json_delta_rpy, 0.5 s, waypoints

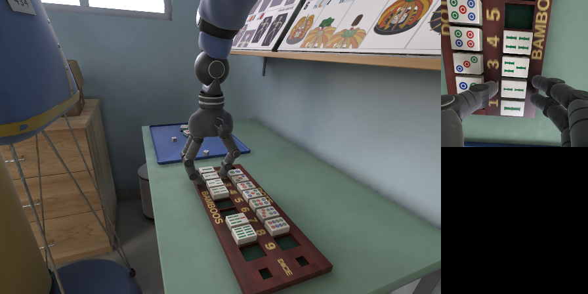R 526 -149 840, 1 0 -100, -100 -9 -1, 51, tips 0 -37 177, 15 36 178, -15 36 178. Camera 406 -655 1141, 25 88 -40, 96 -26 3

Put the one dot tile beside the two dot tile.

{"arm": {"position": {"x": -0.6, "y": 24.3, "z": 30.5}, "rotation": {"roll": -0.1, "pitch": 0.2, "yaw": 7.0}, "grip": 0.34, "thumb": {"thumb_x": 0.0, "thumb_y": -0.2, "thumb_z": 0.0}, "index": {"index_x": 0.0, "index_y": 0.1, "index_z": -0.1}, "middle": {"middle_x": 0.0, "middle_y": 0.1, "middle_z": -0.1}}}
